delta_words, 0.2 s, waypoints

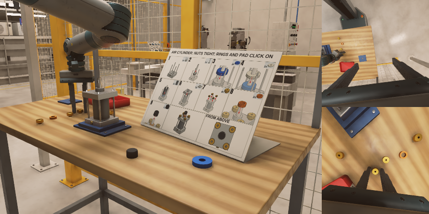R -340 286 1103, 0 100 0, -100 0 -8, 36. L -639 -156 1349, 0 100 0, -79 0 62, 128. Base. Camera 1140, 0 24 97, 100 1 0

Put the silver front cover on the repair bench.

R up 2 tipaway 0 L right 0 tipaway 0 B500500500
